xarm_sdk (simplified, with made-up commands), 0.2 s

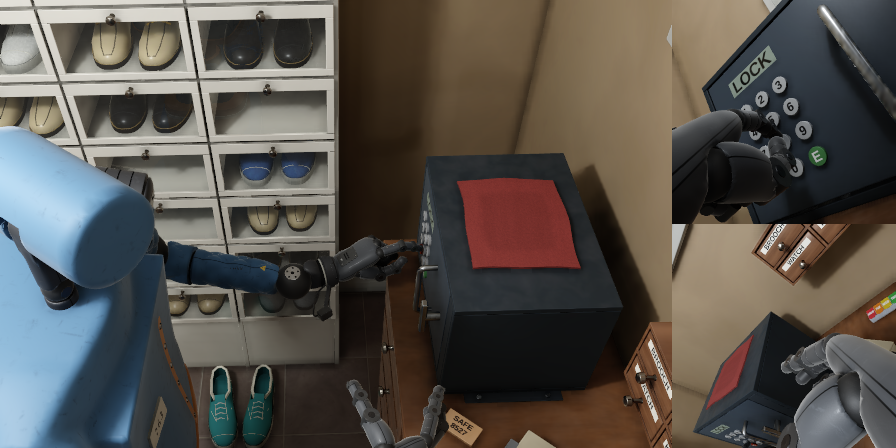R 470 -37 1101, -1 100 -7, 96 -1 -27, 96, tips 17 -13 122, 29 106 124, 6 107 125, -18 107 121. L 528 397 853, 81 16 -56, -51 -28 -82, 0, tips 35 -77 95, 30 -111 117, 6 -40 65, -13 -38 60. Camera 379 -542 1963, 1 69 -72, 100 -3 0
right.set_servo_cartesian([470.3, -37.4, 1101.4, -105.4, -74.0, 15.4])
right.set_gripper_position(850)
right.move_thumb(16.8, -12.7, 121.9)
right.move_index(29.1, 105.9, 123.5)
right.move_middle(5.6, 107.0, 124.6)
right.move_ring(-18.0, 106.8, 121.1)
left.set_servo_cartesian([527.8, 397.2, 853.4, -124.3, -8.2, -73.3])
left.set_gripper_position(0)
left.move_thumb(35.2, -77.2, 94.7)
left.move_index(29.8, -111.5, 116.7)
left.move_middle(5.6, -40.3, 64.5)
left.move_ring(-13.0, -37.6, 59.6)

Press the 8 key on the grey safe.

right.set_servo_cartesian([470.2, -37.4, 1101.4, -105.4, -74.0, 15.4])
left.set_servo_cartesian([518.9, 397.3, 861.2, -124.4, -8.2, -73.3])
left.move_thumb(36.0, -77.1, 95.1)
left.move_index(29.8, -111.3, 118.3)
left.move_middle(5.6, -40.3, 64.4)
left.move_ring(-13.1, -37.7, 59.3)
